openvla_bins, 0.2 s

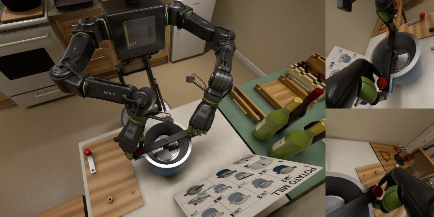R -100 161 600, 0 59 81, -52 69 -50, 23, tips 16 21 125, 15 73 126, 6 44 74, -10 41 66, -22 39 59. L 128 85 656, 0 58 82, 53 -69 49, 23, tips 15 -21 124, 15 -74 125, 6 -43 74, -10 -40 66, -21 -39 59. Base. Camera 759, 0 -58 -81

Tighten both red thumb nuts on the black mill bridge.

128 128 128 129 92 79 60 128 128 128 128 128 128 128 128 128 128 128 128 128 128 128 128 128 128 129 92 78 60 128 128 128 127 129 128 128 128 128 128 128 128 128 128 128 128 128 128
